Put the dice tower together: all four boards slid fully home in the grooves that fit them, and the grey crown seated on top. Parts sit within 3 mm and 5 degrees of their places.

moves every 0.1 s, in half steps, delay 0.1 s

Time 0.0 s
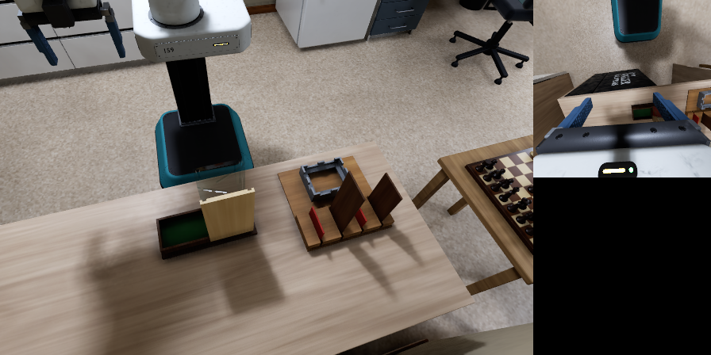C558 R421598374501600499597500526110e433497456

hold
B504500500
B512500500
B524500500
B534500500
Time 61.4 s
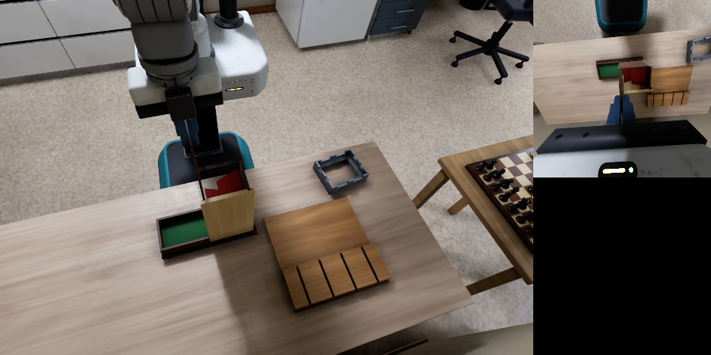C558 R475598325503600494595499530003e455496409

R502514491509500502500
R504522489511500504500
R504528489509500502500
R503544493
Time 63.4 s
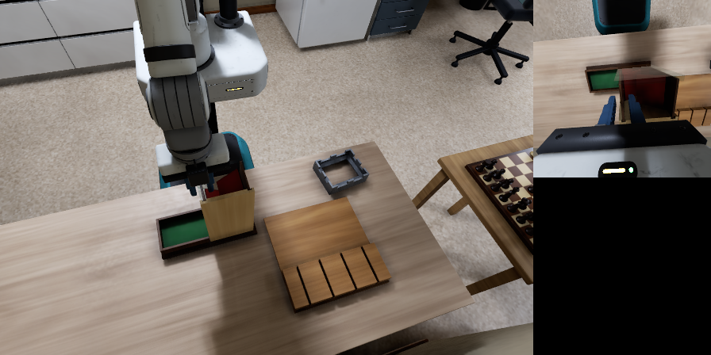C558 R476632323501600500595499530022e461506385

hold
R500476500500500500540
R505450503500502500540
R526430512500510500540
R549430525500520500540
R572450534500530500540
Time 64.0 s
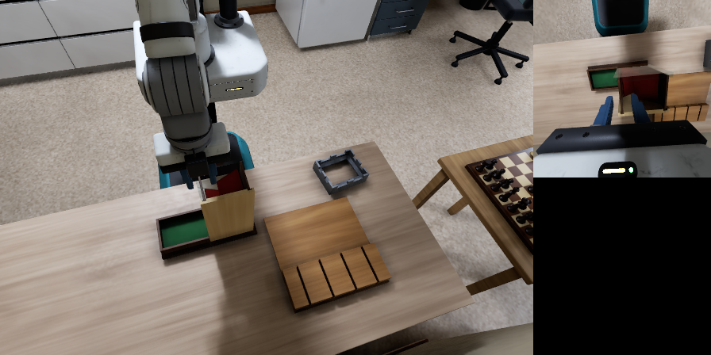C558 R477624324501600500596499527036e460503391

R582472540500536500540
R586494543500540500540
R586506541500540500540
R586516543500540500538
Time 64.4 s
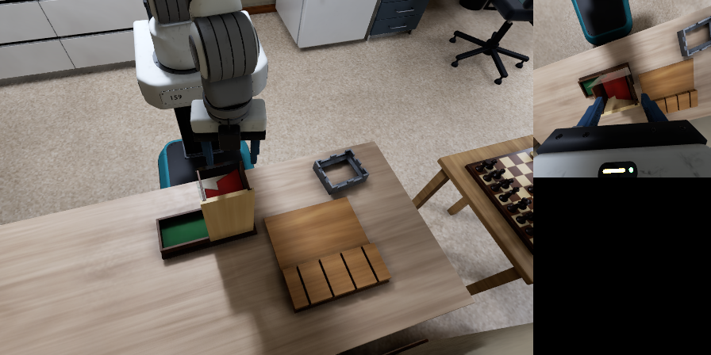C558 R493617332500600500600500504072e464500399

R586520543500540500500
R586524543501540498500
R584528542500540498500
R583532540500540498500
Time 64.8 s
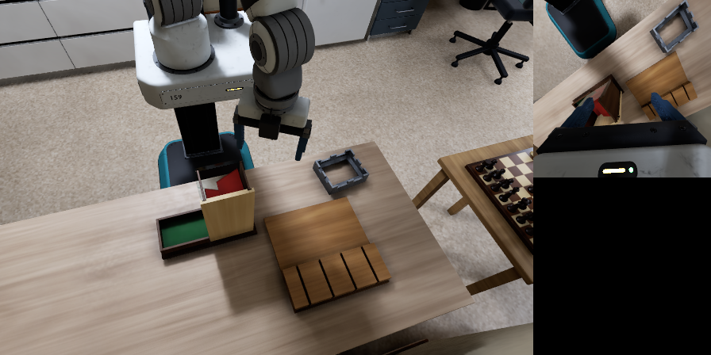C558 R510621341500600500597500477108e471501399

R583536540500540500500
R582538540500540500500
R580540541500540498500
R577544539500540498500
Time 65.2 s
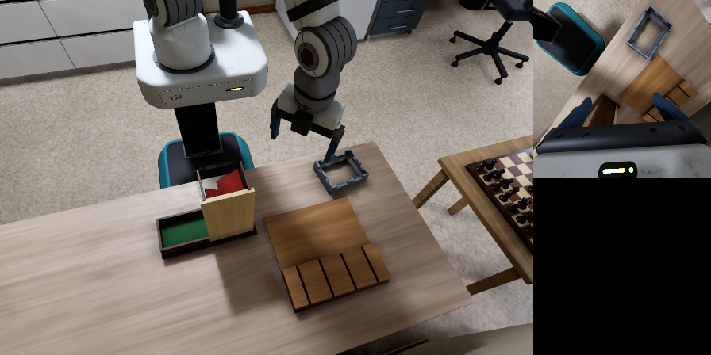C558 R527628349500600500587500451110e481505398

R577546537501540498500
R574550536502540500500
R572554536500540498500
R570558537500540498500
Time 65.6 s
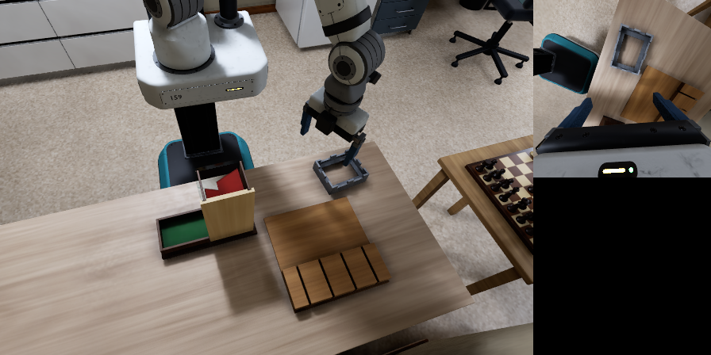C558 R542637356500600501570500429110e492510396

R568564533500538498500
R560570529500534500500
R551576525500530500500
R533566519500518498500
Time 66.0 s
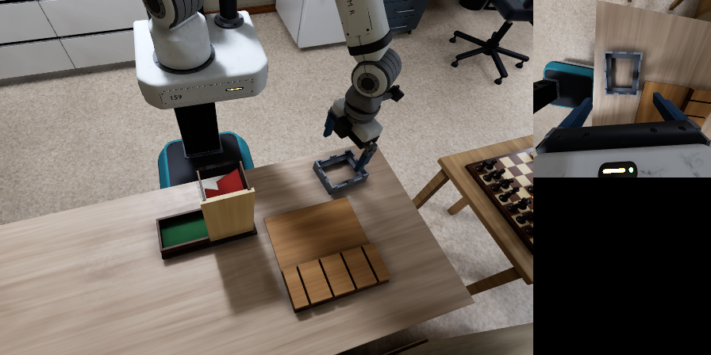C558 R555650363500600500549500413110e506519395

R516548508500508498500
R505524503
hold
R500500500
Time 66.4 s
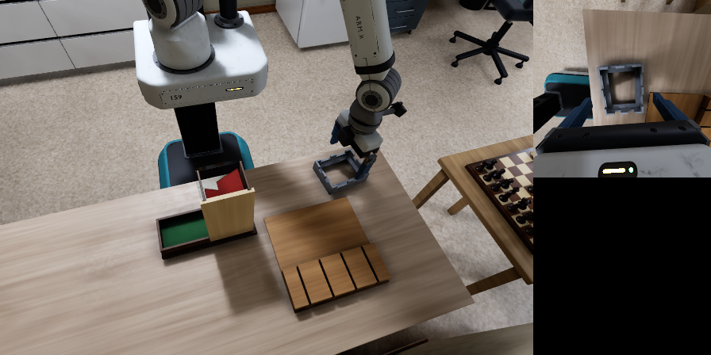C558 R560660366500600500541500409110e513526393

hold
hold
hold
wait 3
R500516500
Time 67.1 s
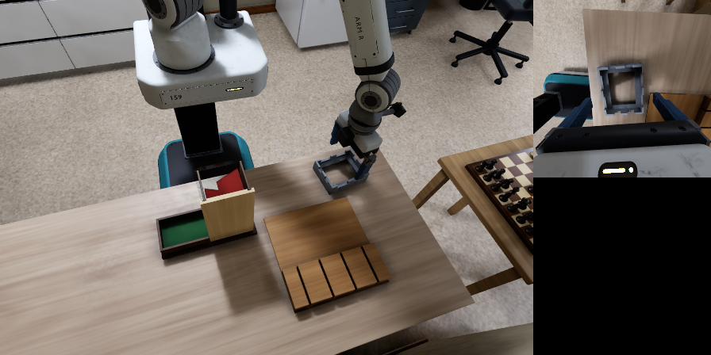C558 R560660366501600500541500409110e513526393

R500534500
R500550500
R500554500
R498548500
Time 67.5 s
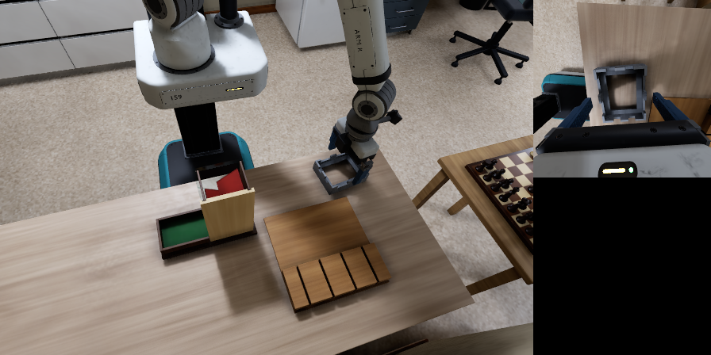C558 R560667366501600500541500409110e516529391

R498538499
R498520499
R500508500
hold
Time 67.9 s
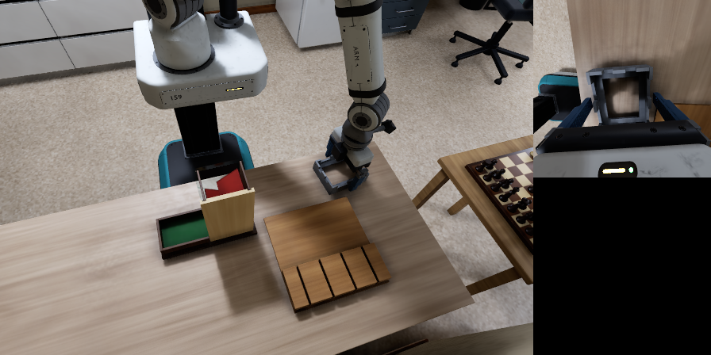C558 R560674365500600500541500409110e519535389

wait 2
R498498500500502500493
hold
R500500500
hold
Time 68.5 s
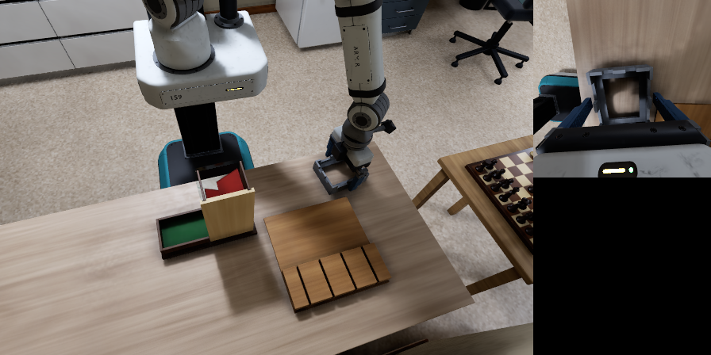C558 R560674365501600500541500409109e519535389

R500500500500500500493
hold
R500500500500500500493
R500500500
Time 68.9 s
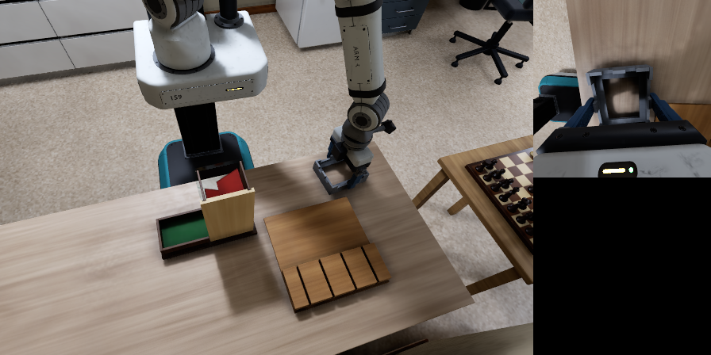C558 R560674365501600500541500409096e519535389

hold
hold
R498488499500500500493
R495464497500500500504
R483436490
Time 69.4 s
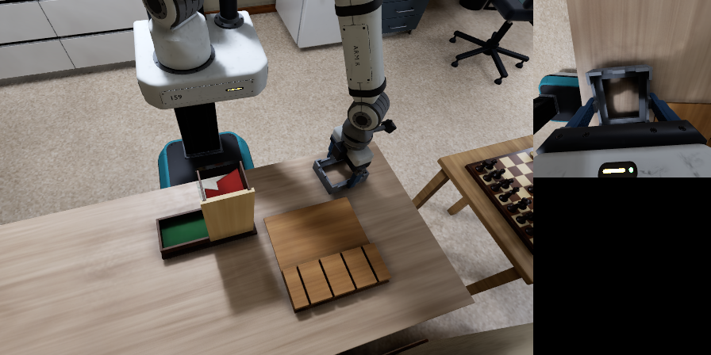C558 R560672365501600500541500409093e519534389

R467416481
R450408471500502500500
R440406465500504500500
R434408462500506502500
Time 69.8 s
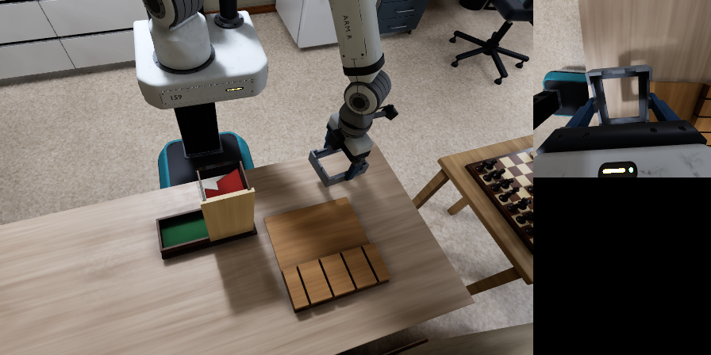C558 R552656361501600500540500408093e509523391

R431412461
R427416460500504502500
R424420458500504500500
R420422457500504500500
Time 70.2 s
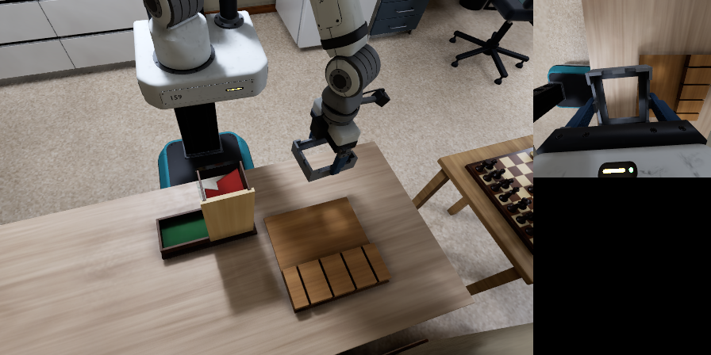C558 R538639353501600500537500407093e493512393

R418426458500504502500
R416432456500504502500
R413436455500506502500
R408442452
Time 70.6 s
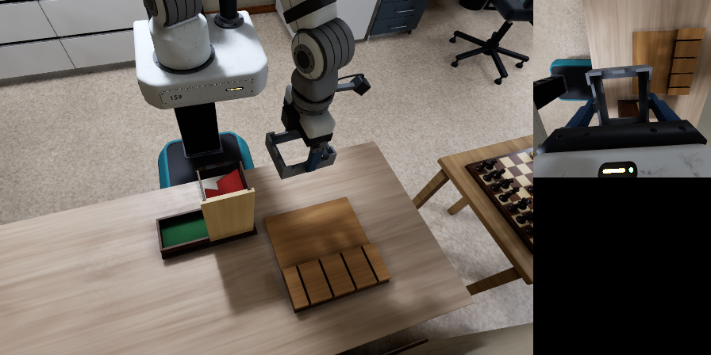C558 R522624344501600501534500406093e479504397

R406448450499504502500
R402458449499504502500
R400468450500504502500
R402488451500504502500
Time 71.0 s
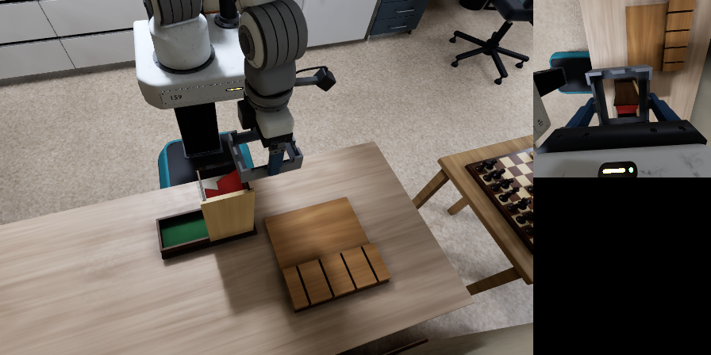C558 R503615335501600500531500405093e468500400

R409512456
R433530469
R463536484
R488528495
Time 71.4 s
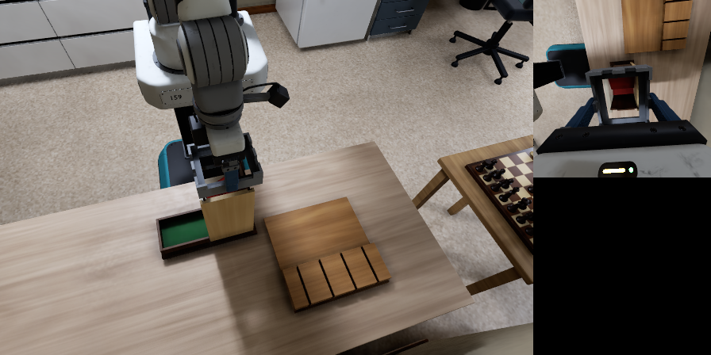C558 R487617327500600501530500405093e462501397

R500516498
hold
hold
hold
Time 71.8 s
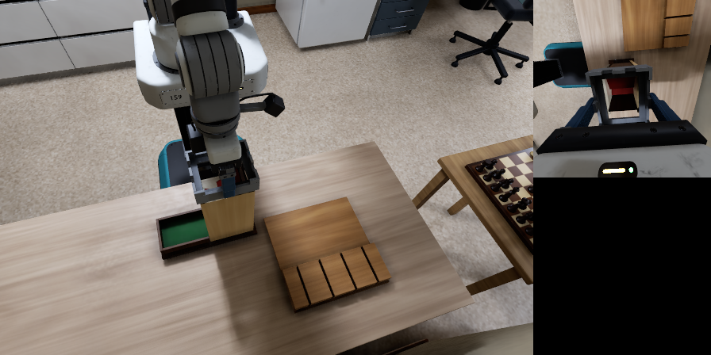C558 R486620327500600500530500405093e463502394

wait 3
R500508500
R498518500
R498520500
R500514500
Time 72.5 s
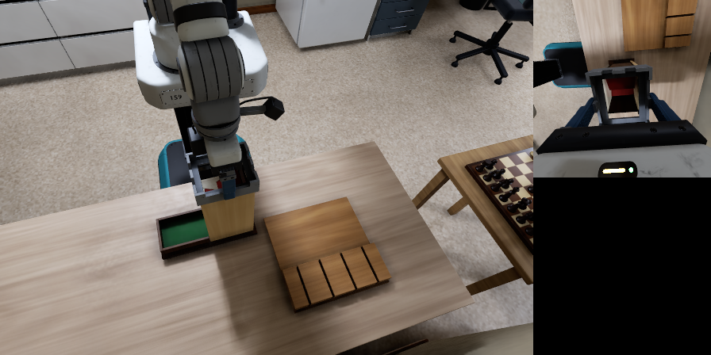C558 R486622327500600500530500405093e463502393

R500508502
R500508502
R500510500500500498500
R500512500
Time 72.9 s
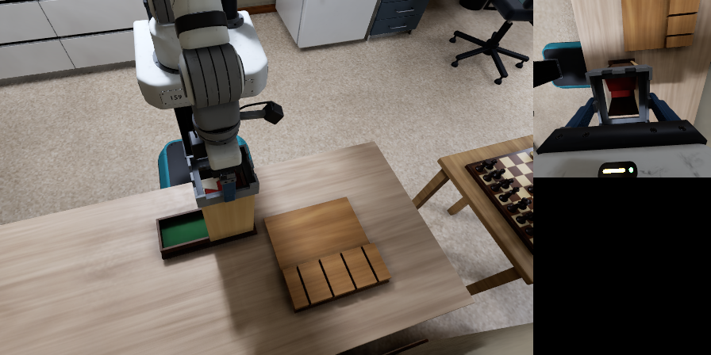C558 R486624327500600500530500405093e464503392

R500510500
R500508500
R500504500
hold
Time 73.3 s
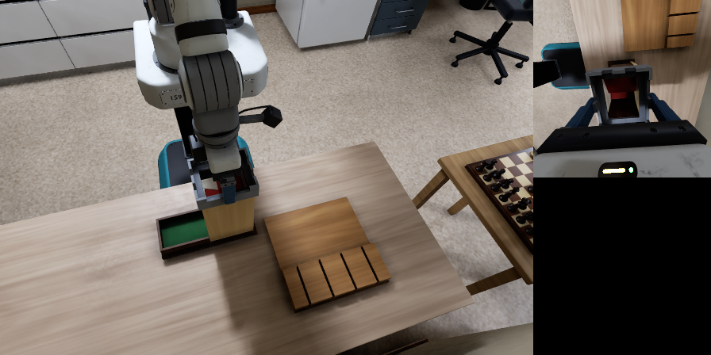C558 R486627327501600500530500405093e464504390

hold
R500500500500500500517
hold
hold
hold
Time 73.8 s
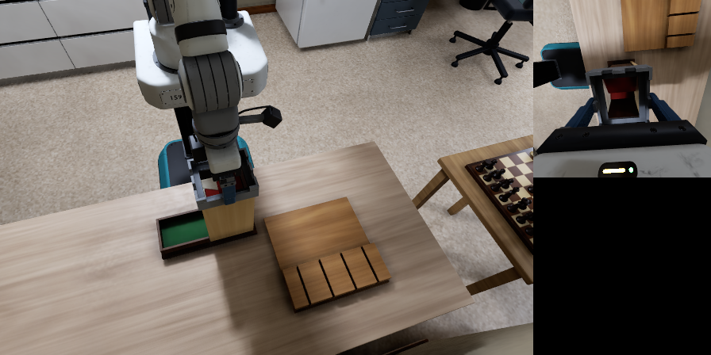C558 R486627327501600500530500405098e464504390

hold
hold
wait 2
R500476500
R503450497
